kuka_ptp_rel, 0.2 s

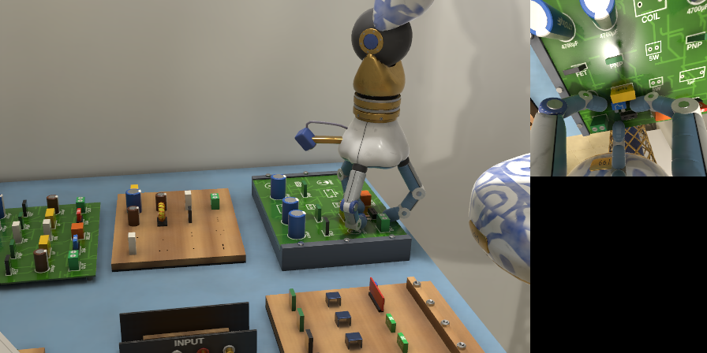R joints -33 24 -40 139 35 26 93, 362 -16 29, 1 0 -100, -64 -77 0, 35, tips 0 -26 132, 22 13 132, -22 13 132. Torso joints 480. Base. Camera 604 848 455, -11 -92 -38, -99 11 1

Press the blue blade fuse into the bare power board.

PTP_REL {A1 -0.02, A2 -0.01, A3 0.06, A4 0.11, A5 0.08, A6 -0.12, A7 -0.02}
GRIP(29.2)
SET_thumb({thumb_x 0.0, thumb_y 5.6, thumb_z 0.3})
SET_index({index_x -3.9, index_y -1.9, index_z -0.2})
SET_middle({middle_x 4.2, middle_y -2.3, middle_z -0.4})
